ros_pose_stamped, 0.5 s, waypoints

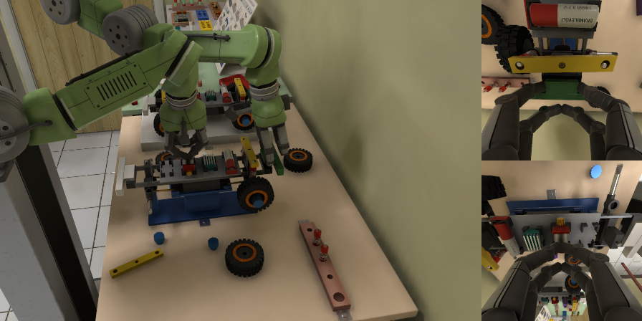R 286 -50 169, 1 30 -95, -100 1 0, 0, tips 19 -6 147, 18 5 145, -18 5 147, -18 -7 146. L 485 -66 148, 17 -1 -98, 0 100 -1, 44, tips 19 29 146, 18 -30 147, -18 -6 140, -18 6 140. Base. Camera 281 -809 670, 14 80 -58, 99 -17 0
right_pose: {position: {x: 0.2861, y: -0.0505, z: 0.1693}, orientation: {x: -0.697, y: 0.701, z: 0.107, w: 0.110}}
right_gripper: {position: 0.0000}
right_thumb: {thumb_x: 0.0188, thumb_y: -0.0060, thumb_z: 0.1467}
right_index: {index_x: 0.0184, index_y: 0.0051, index_z: 0.1449}
right_middle: {middle_x: -0.0184, middle_y: 0.0049, middle_z: 0.1465}
right_ring: {ring_x: -0.0184, ring_y: -0.0067, ring_z: 0.1464}
left_pose: {position: {x: 0.4847, y: -0.0660, z: 0.1479}, orientation: {x: 0.000, y: 0.996, z: -0.004, w: 0.088}}
left_gripper: {position: 0.0435}
left_thumb: {thumb_x: 0.0186, thumb_y: 0.0291, thumb_z: 0.1464}
left_index: {index_x: 0.0184, index_y: -0.0304, index_z: 0.1465}
left_middle: {middle_x: -0.0184, middle_y: -0.0057, middle_z: 0.1397}
left_ring: {ring_x: -0.0184, ring_y: 0.0058, ring_z: 0.1398}
base: {forward: 0.0000, left: 0.0000, turn_left: 0.000}

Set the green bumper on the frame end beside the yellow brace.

right_pose: {position: {x: 0.2858, y: -0.0514, z: 0.1587}, orientation: {x: -0.697, y: 0.699, z: 0.112, w: 0.110}}
right_thumb: {thumb_x: 0.0188, thumb_y: 0.0014, thumb_z: 0.1436}
right_index: {index_x: 0.0184, index_y: -0.0049, index_z: 0.1421}
right_middle: {middle_x: -0.0184, middle_y: -0.0049, middle_z: 0.1423}
right_ring: {ring_x: -0.0184, ring_y: 0.0033, ring_z: 0.1422}
left_pose: {position: {x: 0.4862, y: -0.0668, z: 0.1432}, orientation: {x: 0.000, y: 0.996, z: -0.003, w: 0.087}}
left_gripper: {position: 0.0289}
left_thumb: {thumb_x: 0.0186, thumb_y: 0.0029, thumb_z: 0.1374}
left_index: {index_x: 0.0184, index_y: 0.0069, index_z: 0.1325}
left_middle: {middle_x: -0.0184, middle_y: 0.0022, middle_z: 0.1350}
left_ring: {ring_x: -0.0184, ring_y: -0.0026, ring_z: 0.1352}
